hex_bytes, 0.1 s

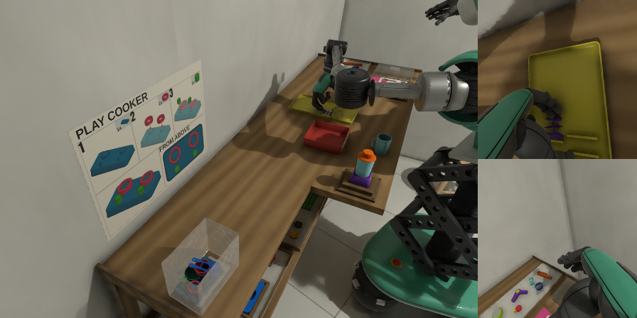R 799 344 1439, -75 64 14, 10 -10 99, 96, tips 15 -12 123, 21 106 124, 4 106 125, -13 107 122, -28 104 102. L 364 611 1209, 52 86 -3, 85 -51 7, 60, tips 15 -9 124, 24 -84 125, 6 -85 125, -10 -41 66, -21 -39 60. Base. Camera 650, 0 60 80, 100 0 0

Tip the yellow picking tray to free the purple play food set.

8008008008008008000008008008008008008008008008008008008008008008007FF80B7F07957408305FD800800800800800800800800800800800800800800800800800800
